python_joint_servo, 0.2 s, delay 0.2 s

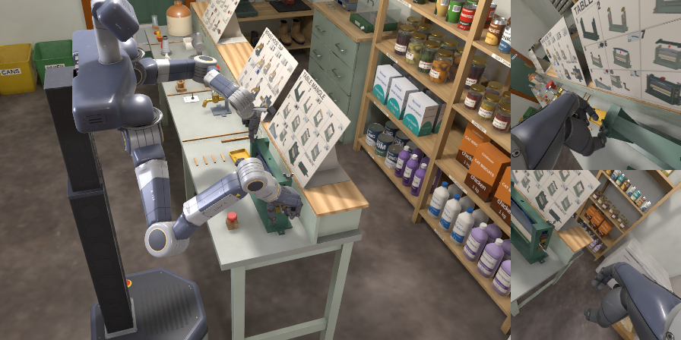R joints 82 55 -46 97 67 -95 -22, 430 -443 322, 0 0 -100, 97 26 0, 40, tips 15 20 124, 23 74 125, 6 75 125, -10 40 66, -21 39 59. L joints 12 78 -86 86 47 -115 122, 505 80 261, 0 0 -100, -56 -83 0, 17, tips 15 -24 124, 15 -69 125, 6 -44 75, -10 -40 66, -21 -39 60. Torso joints 694. Base. Camera 48 -1355 1243, 25 75 -61, 96 -29 2
right.servo_j([1.428, 0.953, -0.806, 1.701, 1.164, -1.665, -0.384])
right.gripper.move(0.040)
right.move_thumb(0.015, 0.020, 0.124)
right.move_index(0.023, 0.074, 0.125)
right.move_middle(0.006, 0.075, 0.125)
right.move_ring(-0.010, 0.040, 0.066)
right.move_little(-0.021, 0.039, 0.059)
left.servo_j([0.202, 1.358, -1.508, 1.507, 0.818, -2.011, 2.137])
left.gripper.move(0.017)
left.move_thumb(0.015, -0.024, 0.124)
left.move_index(0.015, -0.069, 0.125)
left.move_middle(0.006, -0.044, 0.075)
left.move_ring(-0.010, -0.040, 0.066)
left.move_little(-0.021, -0.039, 0.060)
torso.move(0.694)
base.move(0.000, 0.000, 0.000)

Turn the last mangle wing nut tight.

right.servo_j([1.427, 0.955, -0.804, 1.702, 1.166, -1.667, -0.381])
right.move_index(0.023, 0.075, 0.125)
right.move_little(-0.022, 0.039, 0.059)
left.servo_j([0.112, 1.490, -1.640, 1.330, 1.110, -2.008, 2.453])
left.move_little(-0.022, -0.039, 0.059)
base.move(0.000, 0.000, 0.001)
